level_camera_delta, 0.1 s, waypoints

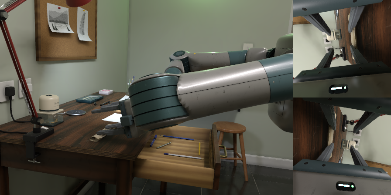R -147 262 992, -97 25 2, -25 -97 6, 69. L -165 262 916, -88 25 40, 25 97 -5, 70. Base. Camera 1072, 1 18 98, 100 -5 0

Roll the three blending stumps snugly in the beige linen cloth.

R454505511500500500501 L454506511499501500501 B500500500
